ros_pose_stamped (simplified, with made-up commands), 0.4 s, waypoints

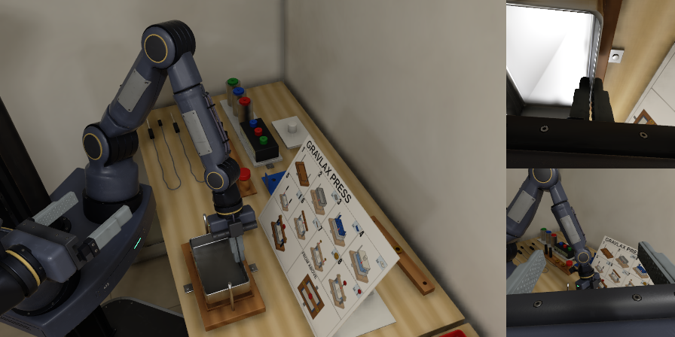R 357 -175 497, 14 99 -7, 97 -13 19, 110. L 447 105 69, 24 -29 -93, 77 64 0, 3. Base. Camera 774 -526 993, -30 68 -67, 93 36 -5
right_pose: {position: {x: 0.3573, y: -0.1753, z: 0.4971}, orientation: {x: -0.504, y: -0.529, z: -0.556, w: 0.396}}
right_gripper: {position: 0.1100}
left_pose: {position: {x: 0.4474, y: 0.1054, z: 0.0685}, orientation: {x: 0.414, y: 0.890, z: -0.083, w: 0.173}}
left_gripper: {position: 0.0027}
base: {forward: 0.0000, left: 0.0000, turn_left: 0.000}

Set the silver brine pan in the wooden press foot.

right_pose: {position: {x: 0.3572, y: -0.1751, z: 0.4972}, orientation: {x: -0.504, y: -0.530, z: -0.556, w: 0.395}}
left_pose: {position: {x: 0.4470, y: 0.1056, z: 0.0659}, orientation: {x: 0.417, y: 0.891, z: -0.069, w: 0.167}}
left_gripper: {position: 0.0000}
base: {forward: 0.0000, left: -0.0001, turn_left: 0.000}
